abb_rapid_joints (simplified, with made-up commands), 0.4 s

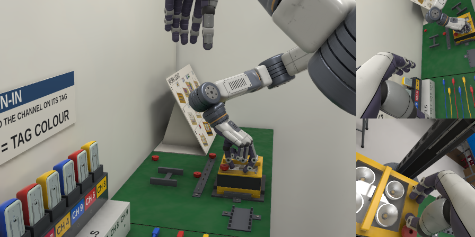R joints 52 37 -75 94 93 -99 -114, 388 -162 90, 0 0 -100, -98 18 0, 26, tips 16 31 123, 24 72 125, 7 72 125, -10 40 66, -21 39 59. L joints 76 68 -41 111 112 -91 -17, 440 270 479, 0 0 -100, -42 91 0, 96, tips 15 12 123, 21 -106 124, 4 -106 125, -13 -107 122, -28 -104 102. Torso joints 762. Base. Camera 307 1038 538, 20 -95 -25, -98 -22 2
T_ROB_R: MoveAbsJ [52.5,37.1,-75.5,94.0,93.4,-98.7,-114.2], v10, fine, tool0;
T_ROB_R: g_MoveTo 26.0;
T_ROB_R: Set_thumb [16.0,30.9,122.8];
T_ROB_R: Set_index [23.9,71.9,125.3];
T_ROB_R: Set_middle [6.7,72.0,125.4];
T_ROB_R: Set_ring [-9.7,40.4,66.0];
T_ROB_R: Set_little [-21.0,38.7,59.4];
T_ROB_L: MoveAbsJ [76.3,67.9,-40.8,111.0,111.5,-90.6,-17.0], v10, fine, tool0;
T_ROB_L: g_MoveTo 96.0;
T_ROB_L: Set_thumb [15.0,12.0,123.1];
T_ROB_L: Set_index [21.1,-105.7,124.2];
T_ROB_L: Set_middle [4.0,-106.2,125.3];
T_ROB_L: Set_ring [-12.5,-106.9,121.5];
T_ROB_L: Set_little [-28.1,-104.4,102.2];
Set_torso [762.4];
Set_base [0.0,0.0,0.0];

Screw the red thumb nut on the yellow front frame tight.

T_ROB_R: MoveAbsJ [52.5,35.6,-75.6,93.6,93.3,-98.6,-113.3], v30, fine, tool0;
T_ROB_R: g_MoveTo 33.5;
T_ROB_R: Set_thumb [11.7,22.9,123.8];
T_ROB_R: Set_index [23.9,72.3,125.3];
T_ROB_R: Set_middle [6.7,71.9,125.5];
T_ROB_R: Set_ring [-9.7,40.4,65.8];
T_ROB_R: Set_little [-20.7,38.8,59.4];
T_ROB_L: MoveAbsJ [76.3,67.8,-40.9,110.9,111.5,-90.6,-17.1], v10, fine, tool0;
